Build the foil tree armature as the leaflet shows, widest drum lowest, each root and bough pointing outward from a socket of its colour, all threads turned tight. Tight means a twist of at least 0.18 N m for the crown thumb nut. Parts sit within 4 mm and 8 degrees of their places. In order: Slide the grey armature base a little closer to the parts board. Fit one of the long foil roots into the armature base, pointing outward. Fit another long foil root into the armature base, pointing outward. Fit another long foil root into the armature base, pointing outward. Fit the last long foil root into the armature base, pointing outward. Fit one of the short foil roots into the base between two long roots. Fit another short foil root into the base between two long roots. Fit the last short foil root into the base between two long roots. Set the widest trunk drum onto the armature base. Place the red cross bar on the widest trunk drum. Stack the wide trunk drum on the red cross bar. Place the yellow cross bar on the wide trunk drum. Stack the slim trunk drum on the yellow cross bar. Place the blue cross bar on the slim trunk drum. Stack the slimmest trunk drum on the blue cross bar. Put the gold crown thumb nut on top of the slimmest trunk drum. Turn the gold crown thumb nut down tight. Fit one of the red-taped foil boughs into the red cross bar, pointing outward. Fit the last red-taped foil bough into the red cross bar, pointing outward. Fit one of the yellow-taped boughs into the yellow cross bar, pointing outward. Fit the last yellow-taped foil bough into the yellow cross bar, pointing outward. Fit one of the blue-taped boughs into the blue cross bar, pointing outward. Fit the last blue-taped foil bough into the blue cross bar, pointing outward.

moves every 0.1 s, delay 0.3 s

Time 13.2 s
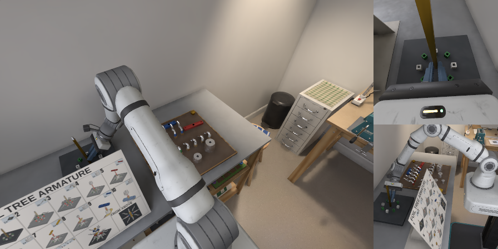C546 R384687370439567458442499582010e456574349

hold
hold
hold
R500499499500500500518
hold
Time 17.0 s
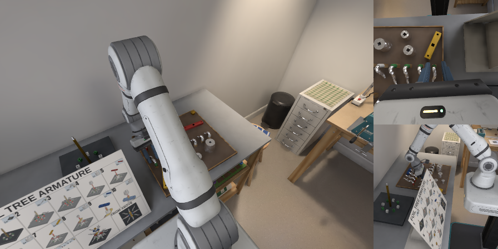C546 R462682365530587462422499437028e472554343

R505513502
R505519502
R503520502
R502518500
R500514500
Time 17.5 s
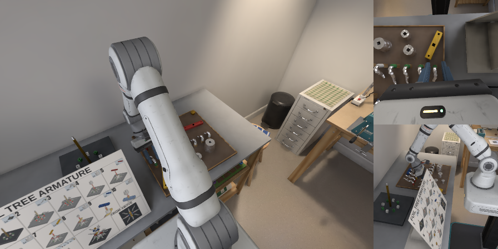C546 R463684365531587462423499436028e472555345

R500509500
R500504500
R500501501
hold
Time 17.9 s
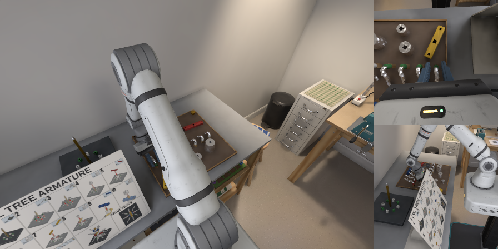C546 R464692366531587462423499436028e470560348

R500500500501499500483
hold
R500500499500500500500
R500500500
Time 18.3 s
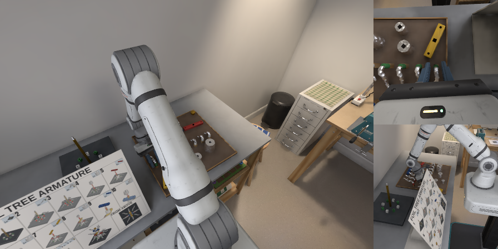C546 R464693366531587462423499436028e470561349

hold
hold
hold
hold
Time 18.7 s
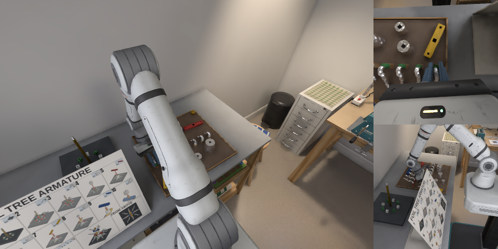C546 R464693366531587462423500436014e470561349

R500497500
R500494501
R500490501
R500488500
R500484500
R498481500500501500500
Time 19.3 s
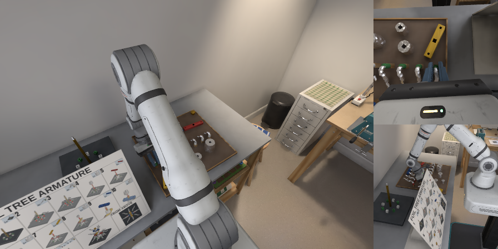C546 R464692366531587462423499436013e470560348

R490481499500504500500
R480484498501507500500
R465488501501511500500
R453491505501513500500
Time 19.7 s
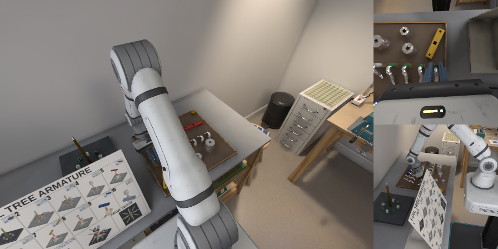C546 R464687366531587462423499436013e472556346

R446495510501513500500
R445497514501513500500
R445499516501514500500
R445501517501514500500
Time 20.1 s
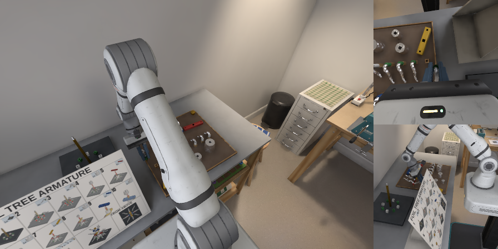C546 R454681366526588460416500445013e469556343

R445501517501514501500
R445501517501513501500
R445501517502514501500
R445501517502514501500
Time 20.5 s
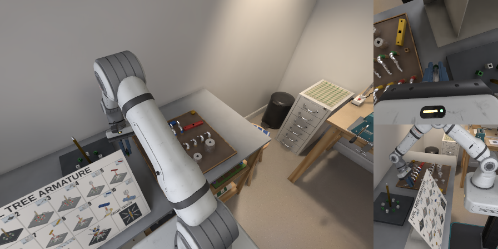C546 R429680372518588457407501464013e460564345

R445501517502515502500
R447502517501515502500
R453503514501514501500
R462505511501513501500
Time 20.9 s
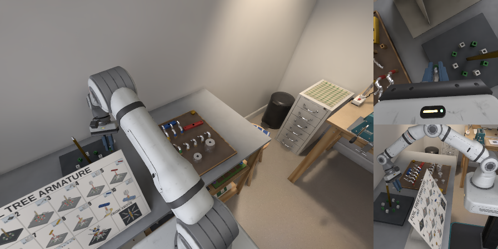C546 R407680379509589456402501482013e453575347

R477507507500509501500
R490510504500505501500
R498508501500502500500
R500503500
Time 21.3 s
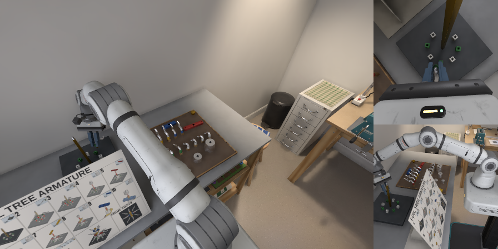C546 R388681384500590456400500501013e446588349

hold
hold
hold
hold
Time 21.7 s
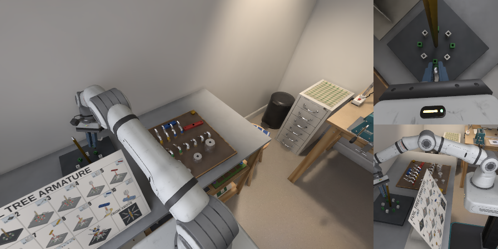C546 R385684385497590456400500506013e445592350

R501500496500501500500
R501501491501502500500
R501502489
R500502491501501500500
R501503495500501500500
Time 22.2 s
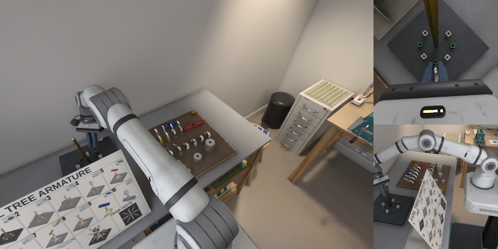C546 R385684384497590456400500507013e445591349

R500503498
R500503499
R500504500
R500504500
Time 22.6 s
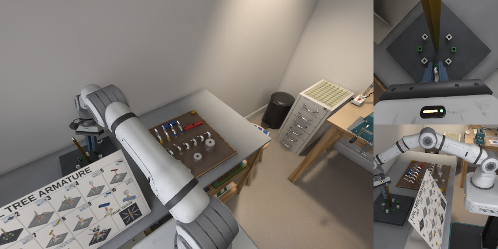C546 R385685381496590457400500508013e445588348

R501504500
R501504500
R500504500
R500502500
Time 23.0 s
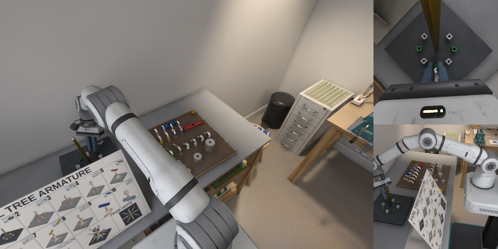C546 R385687381496590457400500509013e445589348

hold
hold
hold
hold
